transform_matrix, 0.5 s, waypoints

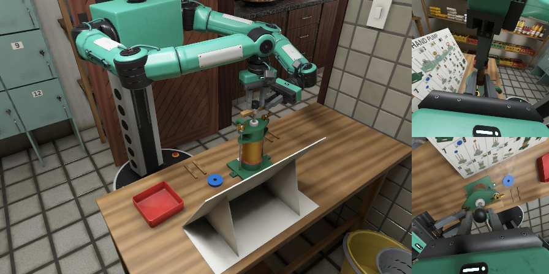R 673 -2 282, -1 1 -100, -43 -90 0, 38. L 682 46 262, -20 -94 -26, -98 21 0, 17. Base. Camera 1154 -720 768, -57 57 -59, 72 69 -3
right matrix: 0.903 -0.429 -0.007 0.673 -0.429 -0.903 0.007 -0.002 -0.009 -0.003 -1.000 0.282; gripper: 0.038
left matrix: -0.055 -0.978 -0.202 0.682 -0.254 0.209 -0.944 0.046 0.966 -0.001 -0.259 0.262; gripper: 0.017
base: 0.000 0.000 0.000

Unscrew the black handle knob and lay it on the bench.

right matrix: 0.411 -0.911 -0.001 0.673 -0.911 -0.411 0.009 -0.001 -0.008 -0.003 -1.000 0.282; gripper: 0.020
left matrix: -0.062 -0.978 -0.200 0.683 -0.251 0.209 -0.945 0.045 0.966 -0.009 -0.258 0.261; gripper: 0.009
